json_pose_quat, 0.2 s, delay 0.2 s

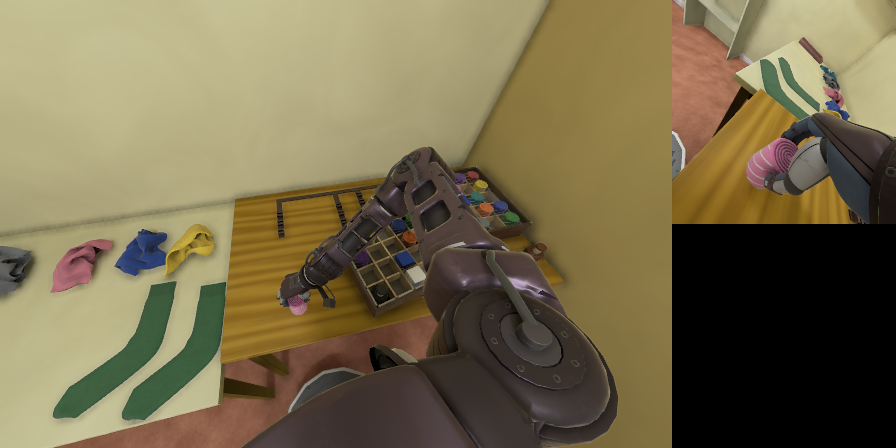R 366 -63 922, 0 1 -100, 42 91 0, 37, tips 13 14 105, 20 63 106, 5 63 106, -8 34 54, -18 33 48. Base. Camera 116 -41 1546, 53 -32 -78, -52 -85 0
{"arm": {"position": [0.366, -0.063, 0.922], "rotation": [0.002, -0.216, -0.976, -0.003], "gripper": 0.037, "thumb": [0.013, 0.014, 0.105], "index": [0.020, 0.063, 0.106], "middle": [0.005, 0.063, 0.106], "ring": [-0.008, 0.034, 0.054], "little": [-0.018, 0.033, 0.048]}, "base": [0.000, 0.000, 0.000]}

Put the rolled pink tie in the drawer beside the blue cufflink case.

{"arm": {"position": [0.360, -0.112, 0.962], "rotation": [0.003, -0.372, -0.928, -0.001], "gripper": 0.035, "thumb": [0.013, 0.015, 0.105], "index": [0.020, 0.063, 0.105]}}
